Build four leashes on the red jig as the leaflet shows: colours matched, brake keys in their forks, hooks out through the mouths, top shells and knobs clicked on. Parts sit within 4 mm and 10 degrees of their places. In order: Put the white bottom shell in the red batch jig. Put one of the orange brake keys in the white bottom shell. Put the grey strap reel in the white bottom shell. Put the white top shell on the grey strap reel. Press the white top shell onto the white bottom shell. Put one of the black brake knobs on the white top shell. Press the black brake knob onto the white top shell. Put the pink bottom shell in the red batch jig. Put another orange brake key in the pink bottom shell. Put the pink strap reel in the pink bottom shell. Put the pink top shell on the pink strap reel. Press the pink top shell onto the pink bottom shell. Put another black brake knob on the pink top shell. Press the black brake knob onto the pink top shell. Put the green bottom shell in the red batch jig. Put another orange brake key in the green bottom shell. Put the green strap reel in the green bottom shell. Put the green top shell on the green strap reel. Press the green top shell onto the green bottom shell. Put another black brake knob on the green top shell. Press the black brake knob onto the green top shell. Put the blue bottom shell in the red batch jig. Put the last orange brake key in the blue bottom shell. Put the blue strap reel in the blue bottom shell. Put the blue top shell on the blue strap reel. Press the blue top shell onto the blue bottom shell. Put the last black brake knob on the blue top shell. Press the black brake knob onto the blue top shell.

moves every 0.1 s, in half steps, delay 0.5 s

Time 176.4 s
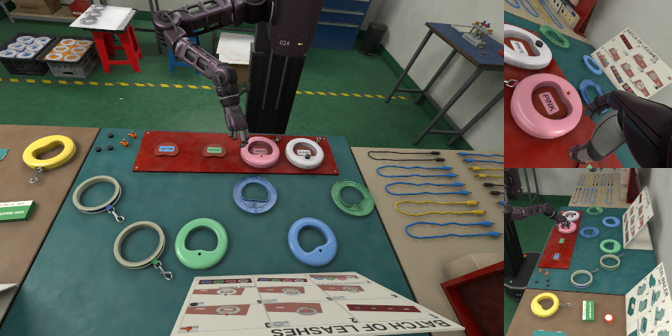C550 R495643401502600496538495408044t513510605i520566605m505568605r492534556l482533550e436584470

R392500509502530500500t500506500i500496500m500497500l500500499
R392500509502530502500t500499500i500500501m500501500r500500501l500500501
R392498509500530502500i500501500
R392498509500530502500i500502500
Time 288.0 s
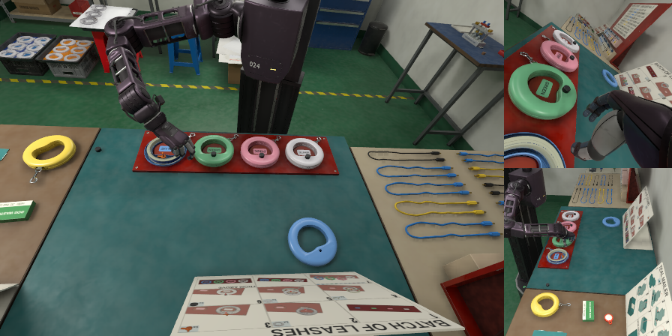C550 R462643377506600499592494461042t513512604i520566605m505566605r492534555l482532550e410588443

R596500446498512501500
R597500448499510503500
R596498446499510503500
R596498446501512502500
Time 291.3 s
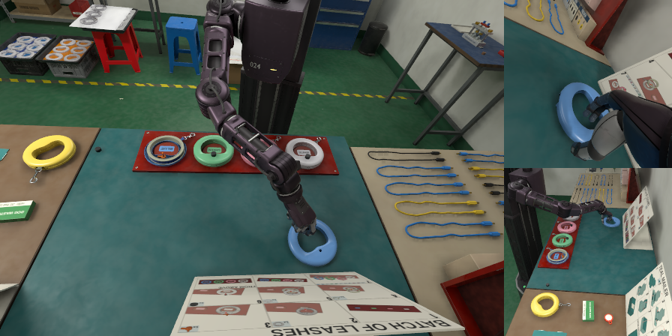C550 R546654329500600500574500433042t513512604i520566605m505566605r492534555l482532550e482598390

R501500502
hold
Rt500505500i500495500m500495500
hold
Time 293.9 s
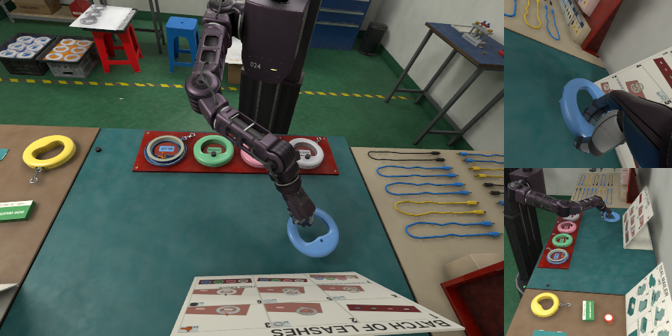C550 R541643330500600500573500432023t513520604i520556605m505556605r492533551l482533545e473592389

R401502557500510500500
R404500558500510500500
R403500561501510502500r500501499l500501499
R404502564501510502500
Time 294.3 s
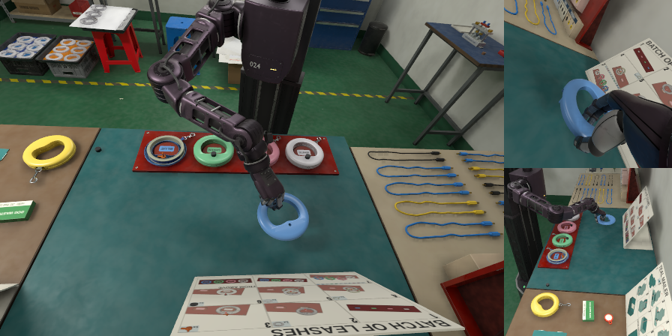C550 R518639341500600499567499426023t513521604i520556605m506555605r492534548l482534544e444590399

R408502567500510500500
R409500569500510500500
R410500568501510502500e447478600
R411502570501510502500e454472605
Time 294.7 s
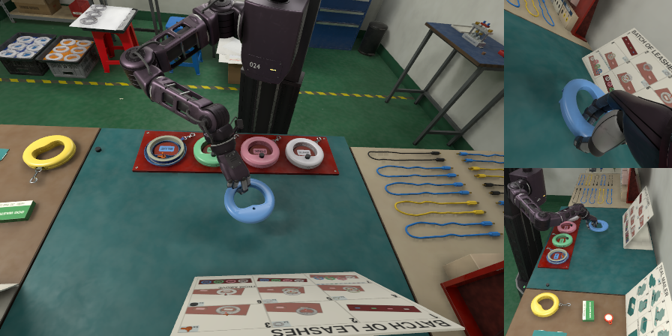C550 R499639351500600498562498422023t513521604i520556605m506555605r492534548l482535543e430590410

R413500574500510500500
R416500576500510500500
R419500577500510500500
R420500579500510500500
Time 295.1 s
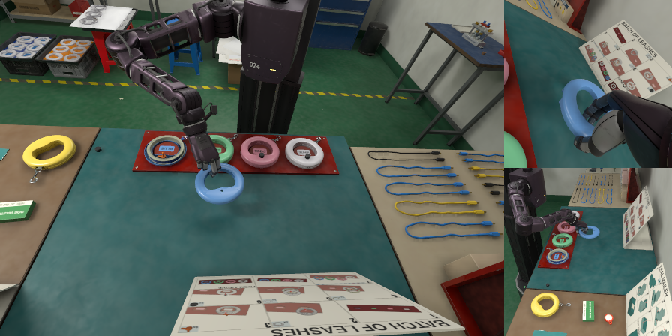C550 R478639365500600497556497417023t513521604i520556605m506555605r492535547l482535542e415588429

R422500578500510500500
R426502578501510502500
R431508574501510502500
R446520560500508500500
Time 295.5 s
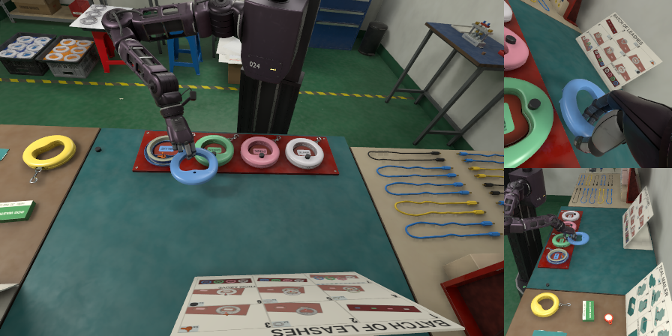C550 R459639381499600496549497413023t513521604i520556605m506555605r492535547l482535542e407583453

R462530542
R481534520503502501500
R494530505
R502518499
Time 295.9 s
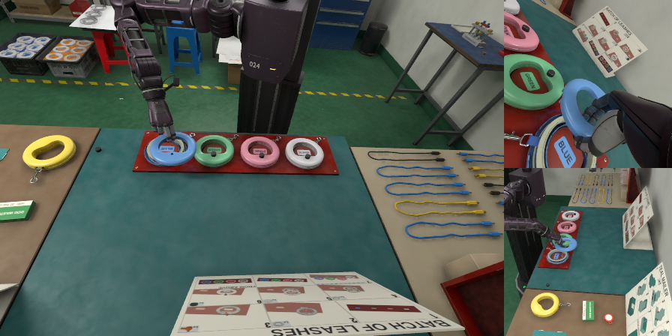C550 R442640398499600496543497410023t513521604i520556605m506555605r492535547l482535542e407576478

hold
hold
hold
hold
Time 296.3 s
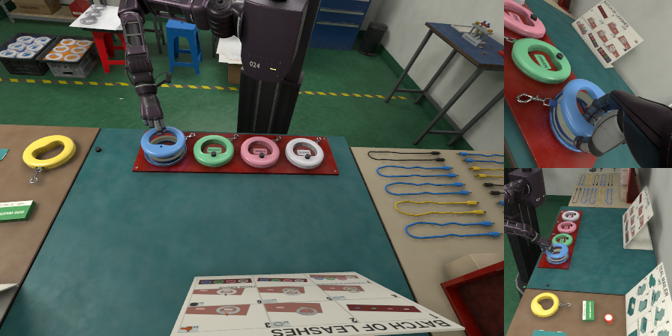C550 R433646407498600496539497408023t513521604i520556605m506555605r492535547l482536542e409573487

hold
R505498496
hold
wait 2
R501506502498502496500
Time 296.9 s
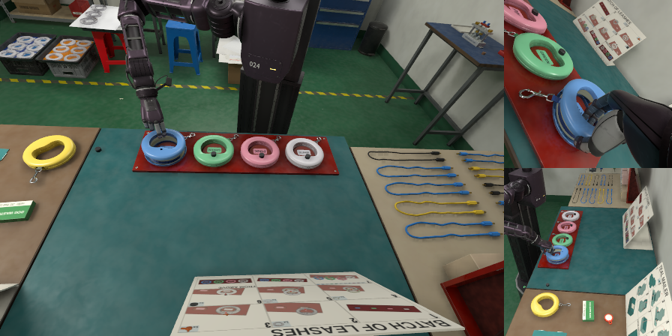C550 R433647407498600497539498408023t513521604i520556605m506555605r492535547l482535542e409573486

R502510504497502495500
R501512502498502496500
R502512499
R502514499
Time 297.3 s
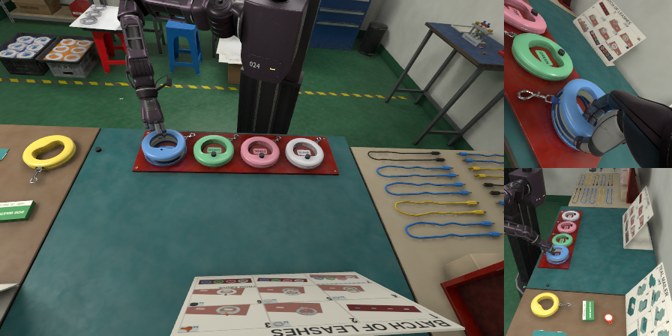C550 R433647407498600497539498408023t513521604i520556605m506555605r492535547l482535542e409573486

R503514501
R503512501
R502508499
R504506498
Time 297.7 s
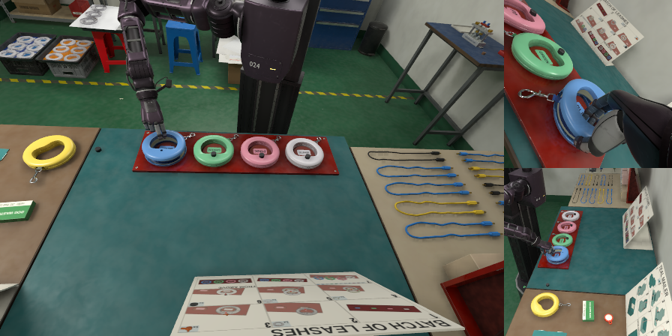C550 R433650407501600496538495408023t513521604i520556605m506555605r492535547l482535542e409574486

R504504498
hold
hold
R502500499
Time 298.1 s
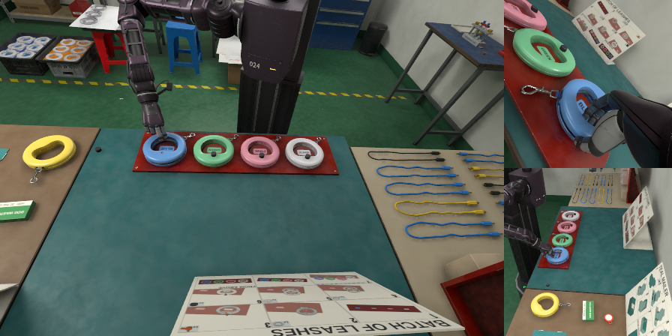C550 R433652408501600496538496408023t513521604i520556605m506555605r492535547l482535542e408574485

hold
Rt501508499i500496499m499497499r500501500
Rt500503500i500499500m500499500r500501500
Rt500499500i500501500m500501500r500499500
Rt500497500i500503500m500503500r500499500
Rt500495500i500505500m500505500
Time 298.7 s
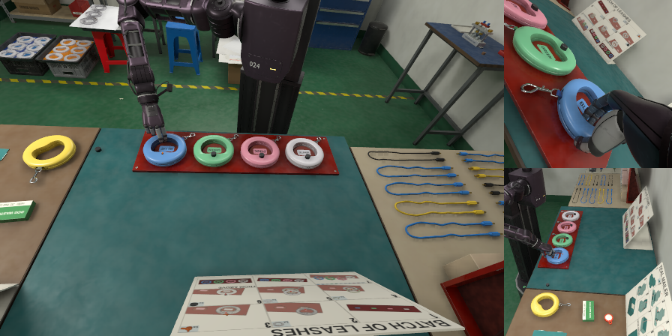C550 R433653407501600496538496408023t513521604i520556605m506555605r492535547l482536542e408575484

Rt500483500i500517500m500517500r500499503l500499503
Rt500474500i500527500m500527500
Rt500475498i499524499m500527499r500499506l501498505
Rm500518499l500499502
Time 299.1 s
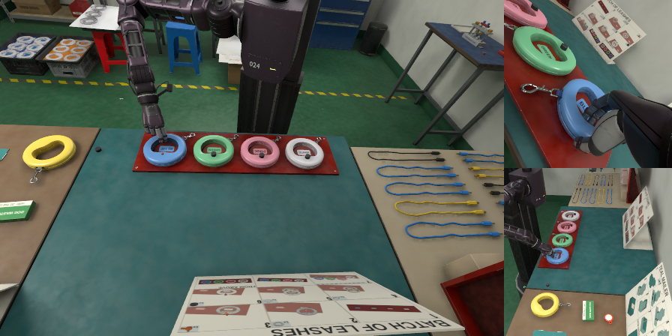C550 R433653407501600496538496408026t513519605i520558606m505557605r492535547l482536542e408575484

Ri500506498l501498503
Rr500500502l500499502
Rr500500502
Rl500500501
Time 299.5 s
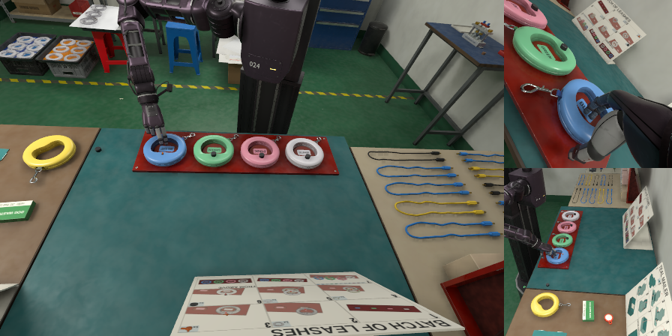C550 R433653407501600496538495408065t513500605i520579607m505577606r492534549l481534545e408575484

Rl500500501
hold
hold
Rr500500501
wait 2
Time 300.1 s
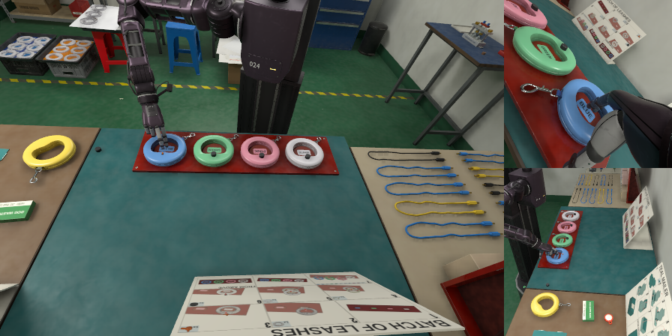C550 R433653407501600496538496408081t512489603i520587605m506590605r492534555l482532549e408575484

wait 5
R504496498
R504486498
R504476498
R507476490
R510484480
R514492469
R515498466499500498500
R515500466
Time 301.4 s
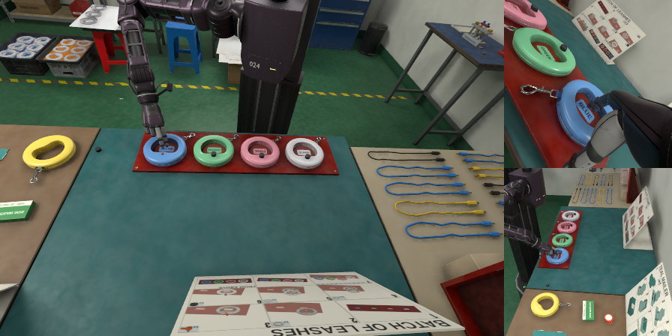C550 R433651407501600495538495408081t512489603i520588605m506590605r492534556l482532550e409574485

R517500466
R515500466
R511502473
R508508485
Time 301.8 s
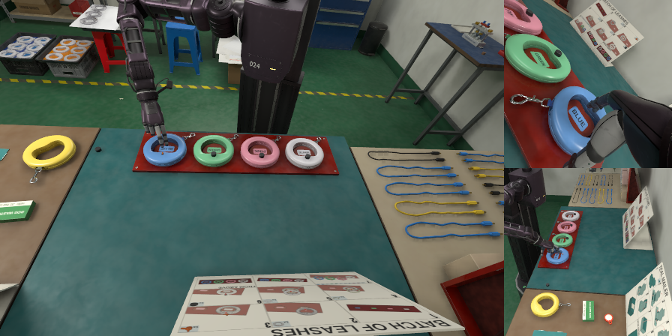C550 R435648404501600496538495408081t512489603i520588605m506590605r492534556l482532550e408575483

R505516496
R503520501
R501522502
R501526502
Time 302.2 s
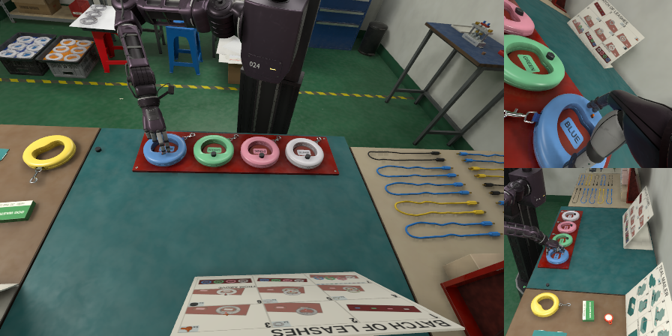C550 R438648396502600495538495408081t512489603i520588605m506590605r492534556l482532550e406578475

R499530503t501503501
R497530504499500498500
R496528506t502505502m500502501
R496522506m500503501
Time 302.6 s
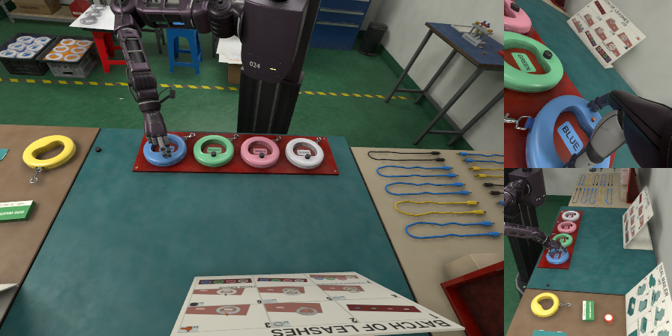C550 R439650394502600495538495408081t512488602i520588605m505589605r492534556l482532550e406579473

R497514504t502506502
R497502504m501502501
R499488503t502505501
R502476499
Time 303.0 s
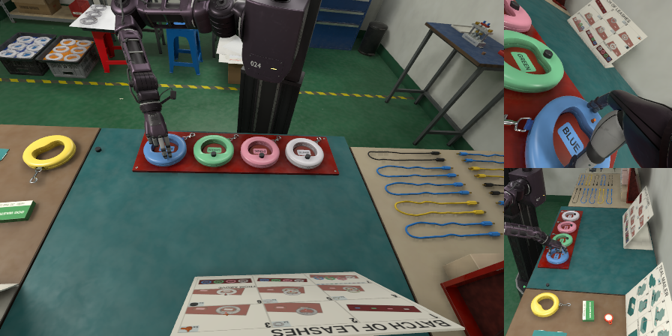C550 R439650394501600495538495407081t512486602i520588605m505588605r492534556l482532550e406580472

R504472498t501500500m500499499
R504476500t499497500
R503484501
Rt499498499
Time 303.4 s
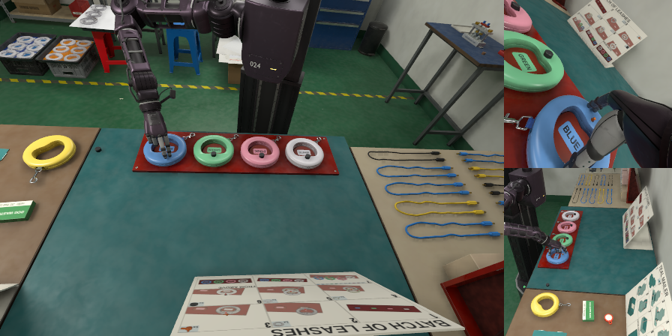C550 R438650395501600496538496407081t513491603i520588605m505591606r492534556l482532550e406579474

Rt500499500
R502500499
hold
R500498500t500507501i500494500m500493500
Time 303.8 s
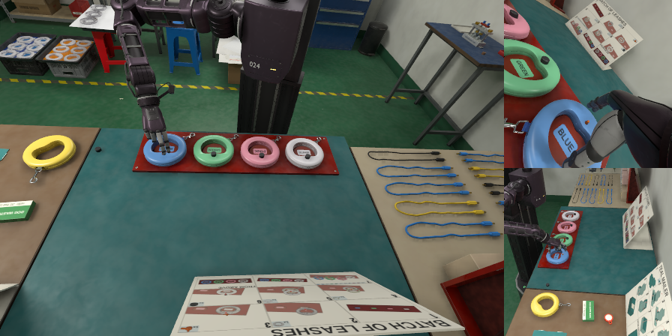C550 R438645395502600495538494408081t513491604i520588605m506590605r492534556l482532550e407577476

R488496499t500513501i500488500m500487500
R472494497i500488500m500487500
R453494498502500499500i500488500m500487501
R436494499503498501500t500507500i500487500m500487500
R420496498t500510499i500488500m500488500
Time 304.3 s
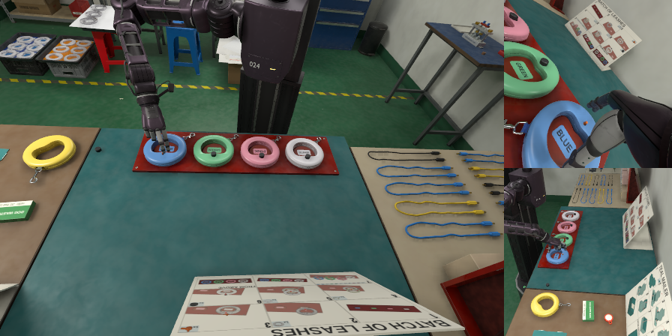C550 R438644395502600495538494408081t513490603i520588605m506590605r492534556l482532550e407577476

R409498498503500501500t499502498i500495500m500495500
R402500497504500503500t499509499i500496500m500495500
R400500498t500501500m500498500r500500499
R400502498503498501500t501507500i500495500m499495499r500500498l501501499
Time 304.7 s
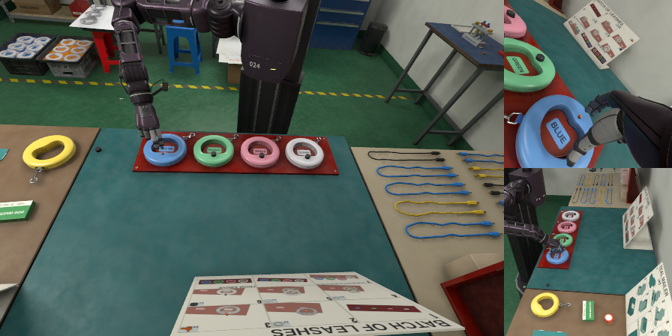C550 R432643394502600495538495408061t513502605i520575605m506576605r492534556l482532550e407576477

R403504496504498503500t500501500i500501500m499500500r499500500l500500501
R408510497t500505500i500498500m500498500l501500500e494510459
R418518499504500503500t500502500i500501500m500500501r500500501l500500501e496510453
R437528498t500504500i500498500m500498500
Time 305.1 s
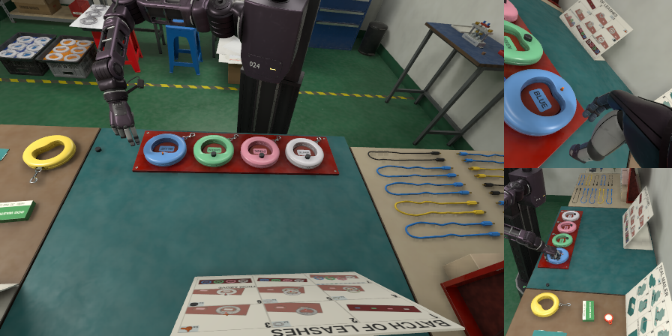C550 R413643394502600497538497408043t512509605i520564605m506566605r492534556l482532550e407576477

R460536499t500501500i500501500m500501500
R478534501m500501500
R492526502m500501500
hold
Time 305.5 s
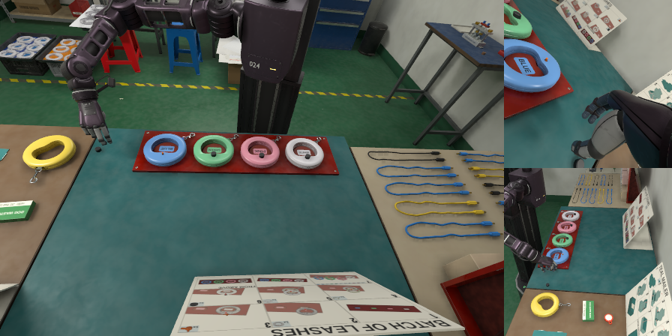C550 R389645394501600499539499408035t513515605i520562605m505563605r491534555l482533550e406579468

R503502501
hold
hold
hold
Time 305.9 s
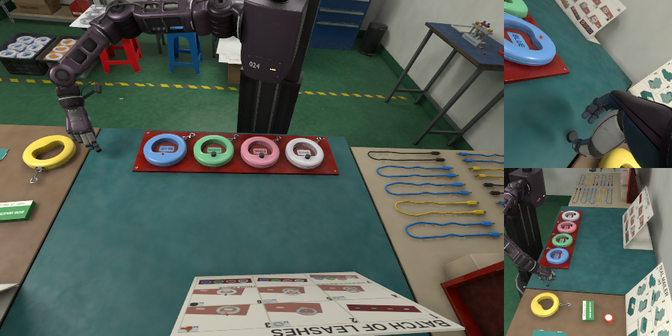C550 R381651394501600500539500408033t513517605i520562605m505563605r492534555l482533550e406582463

hold
hold
R503498501
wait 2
R501504502
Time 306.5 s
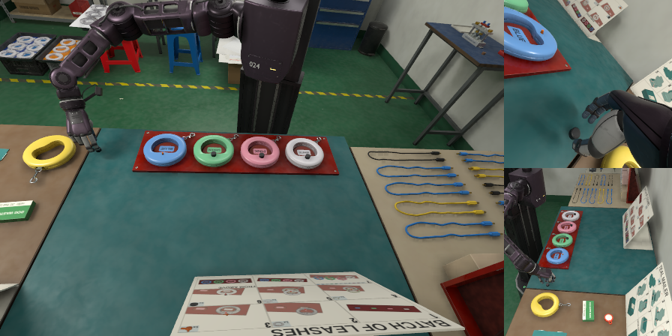C550 R381653394500600500539500408034t513516605i520562605m505563605r492534555l482533550e406582462

R501510502
R503516501
R503522501
R502520499
R502514499
R503506501
hold
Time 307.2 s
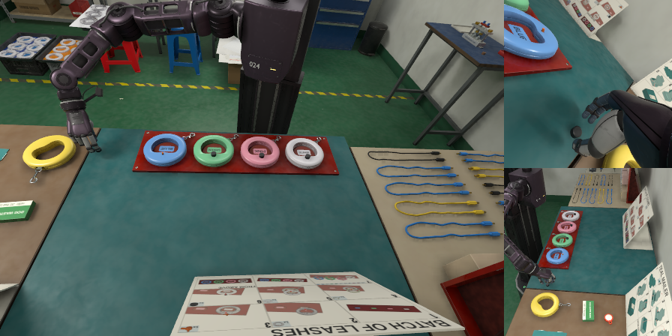C550 R381654394500600500539500408034t513516605i520562605m505563605r492534555l482533550e406583462

hold
hold
Rt500512500i500488500m500488500
hold
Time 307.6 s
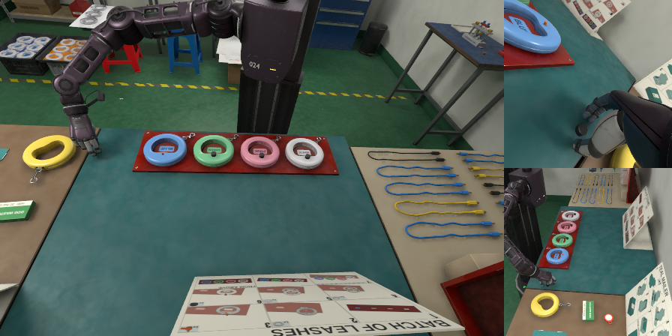C550 R381658394500600500539500408034t513516605i520562605m505563605r492534555l482533550e406585460

Rt500512500i500488500m500488500
Rt500505499i499497499m500498499r500500499l500500499
Rt500506498i499498499m500499499r500500498l500500498
Rt501509498i499496499m500496499r500500497
R502490499t501508498m500495499l501500498
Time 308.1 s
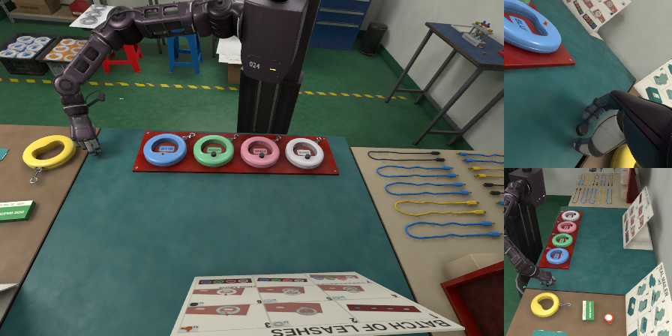C550 R381658394500600500539500408024t513521605i520557606m505558606r492534555l482533550e406585461

R503474501t501506499r500500498l501500498
R513454499i499495498r500500498
R530440497t500507498l500500498
R554440493
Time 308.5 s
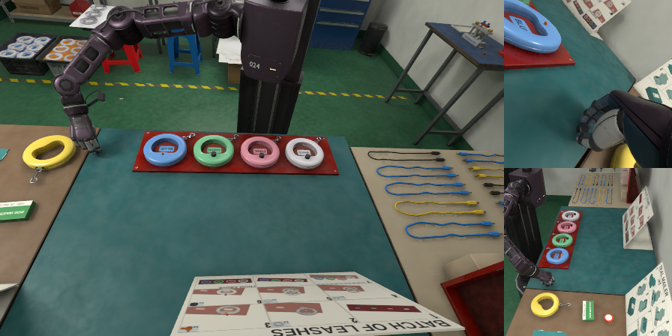C550 R381658394500600500539500408013t513527604i520552605m505553605r492534554l482533549e406585461

R583452488
R602470486i500496499m500497499r500501499l500501499
R610484486
R612494485
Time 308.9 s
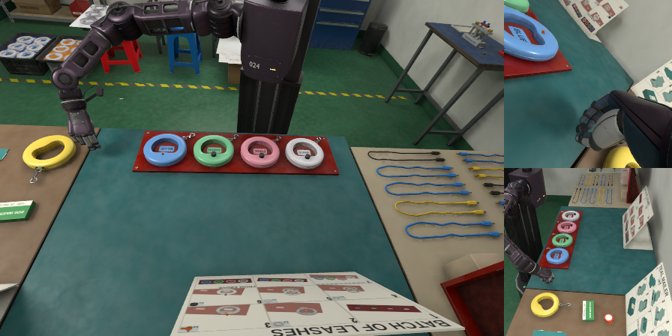C550 R383652394500600500539500408012t513527605i520551605m505551606r492534552l483533547e406583463

R612498485
R610500486
R606500486
R593500487500500500500
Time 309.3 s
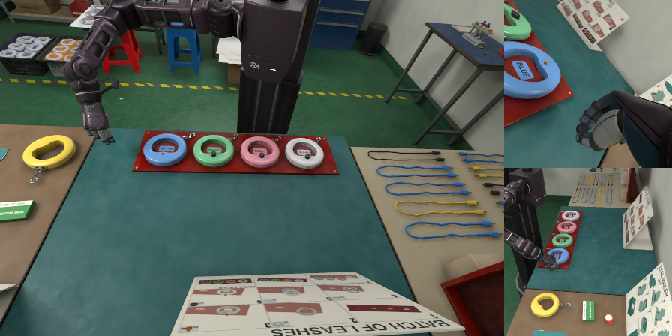C550 R400643391500600500539500408012t512527605i520551605m505551606r492534551l482533545e406578471

R579500490e497500475
R556504492
R531512495
R513514500
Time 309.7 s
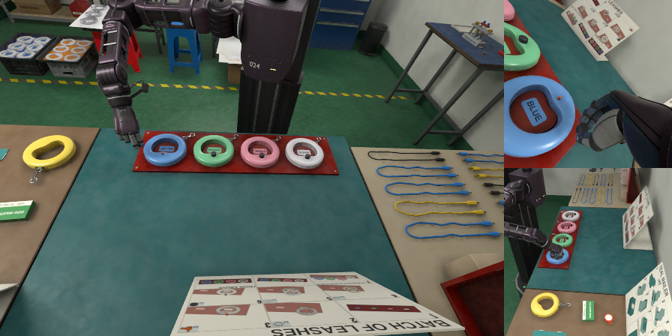C550 R423643388500600500539500408012t512527605i521551605m505551606r492534550l482534545e406577472

R504508500
hold
hold
Rt502507498r499501499
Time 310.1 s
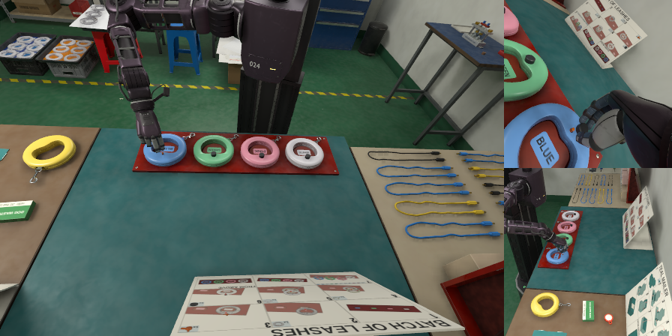C550 R438644386499600500539500408012t512527605i521551605m505551606r492534550l482534545e406578466

R502500499
R502506499498500501500
R502510499
R502508499
R502508499
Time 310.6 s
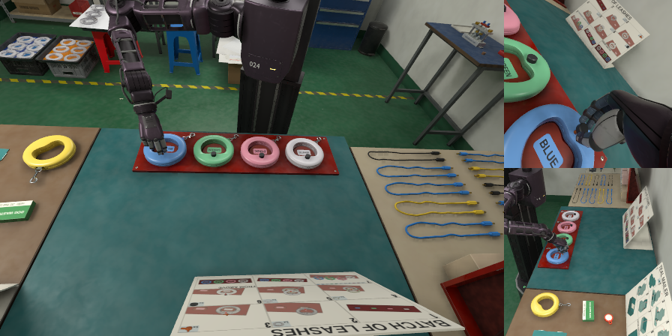C550 R438645386500600500539500408012t512527605i521551605m505551606r492534550l482534545e406579465

R503508501
R503508501
R502506499
R502504499
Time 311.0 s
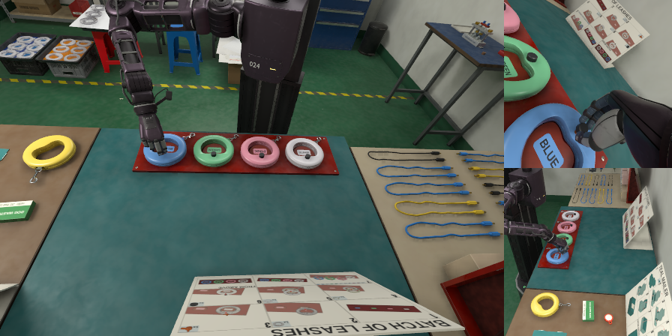C550 R438646386500600499539500408012t513527605i521551605m505551606r491535549l482534545e406579465

hold
hold
hold
Rt500504499i499498499m500498499
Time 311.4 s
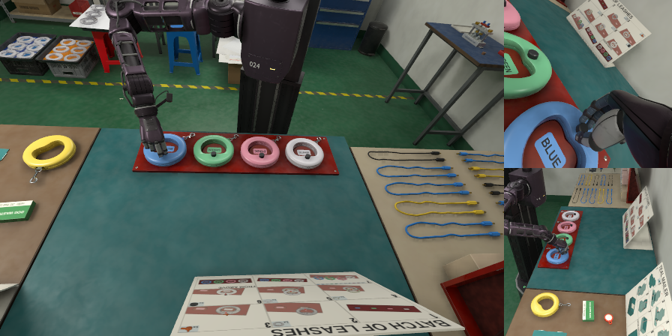C550 R438648386499600499539500408012t513527605i521551605m505551606r491535549l482534545e406580465

Rt500499500i500499500m500499500
Rt500498500i500502500m500502500
Rt500496500i500504500m500505500
Rt500493500i500509500m500510500r500500501l500500501
Ri500507500m500508500r500499504
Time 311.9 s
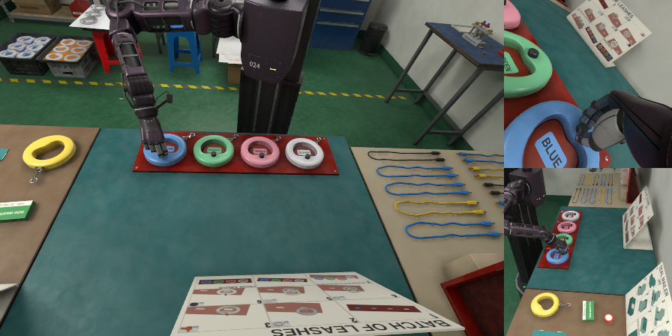C550 R438649386499600499539500408012t513527605i521551605m505551606r491535549l482534545e406580464

Rm500504500
Rt499499500i499501500r500499504l500500501
Rl500500501
Rr500500502l500500501
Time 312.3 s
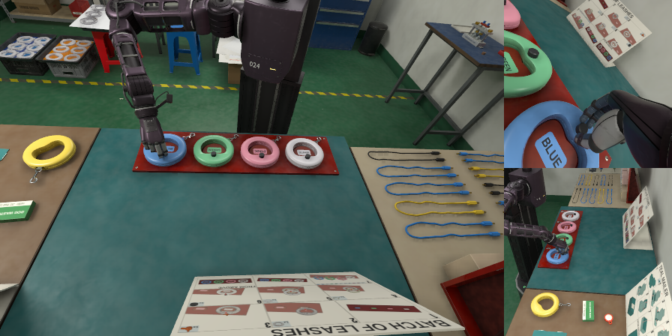C550 R438649386499600499539500408018t513524605i521554605m505554606r491535549l482534545e406580464

Rl500500501
Rl500500501
R502492499l500500501
R502482499l500500501
R504480494l500500501
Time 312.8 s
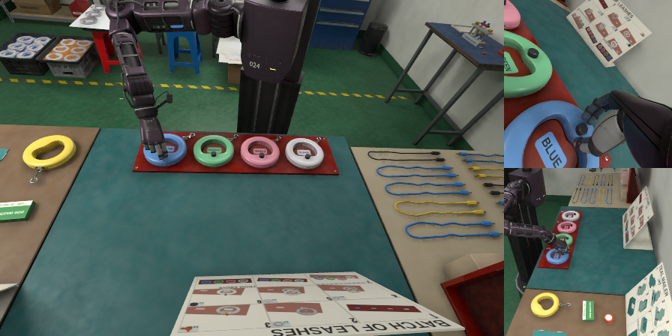C550 R438649386499600499539500408028t512519605i520560605m505560606r491534554l482534547e406580464

R510488484
R513494476502500499500
R512498474l501500501
R509504482
R506510493
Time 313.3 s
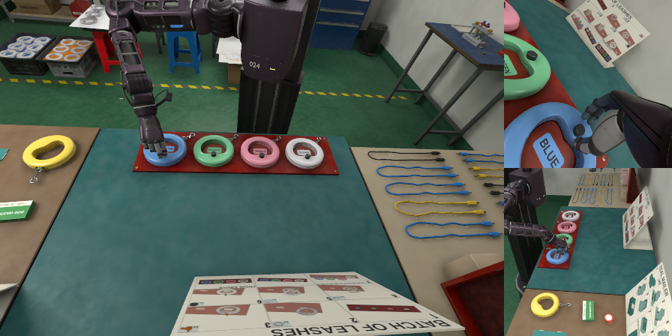C550 R438647386499600499539500408028t512519605i520560605m505560606r491534555l481534548e406580465

R504512498l500499500
R503512501
R501516502l500499500
R500518500l500500501
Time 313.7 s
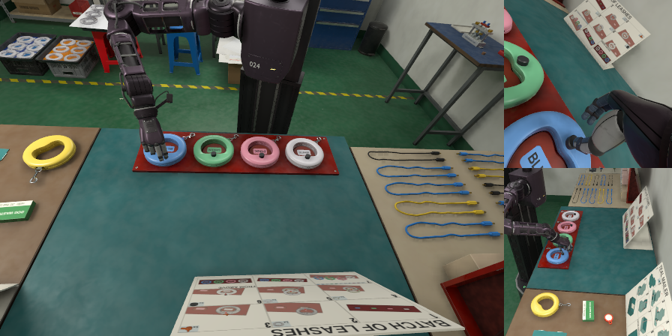C550 R440646381500600500539500408028t512519605i520560605m505560606r491534555l482534549e406580461

R500518500t501500500
hold
R500516500l501500500
R500512500
